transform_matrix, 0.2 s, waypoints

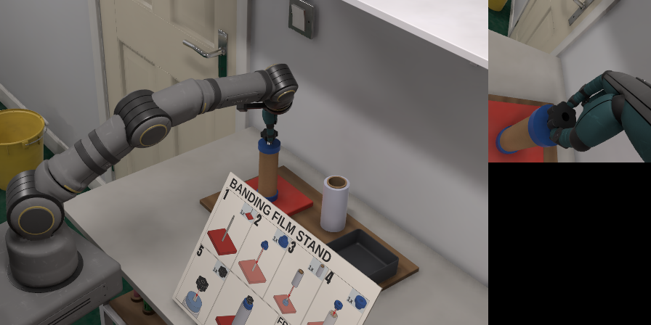R 623 -96 1057, -1 -1 -100, 75 67 -1, 15, tips 12 20 104, 13 59 105, 5 38 53. Camera -574 -1113 2050, 61 56 -57, 68 -73 2
matrix: -0.667 0.745 -0.005 0.623 0.745 0.666 -0.009 -0.096 -0.003 -0.010 -1.000 1.057; gripper: 0.015; thumb: 0.012 0.020 0.104; index: 0.013 0.059 0.105; middle: 0.005 0.038 0.053

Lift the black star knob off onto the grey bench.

matrix: -0.854 0.520 -0.001 0.622 0.520 0.854 0.003 -0.098 0.003 0.002 -1.000 1.059; gripper: 0.001; thumb: 0.016 0.039 0.099; index: 0.016 0.039 0.099
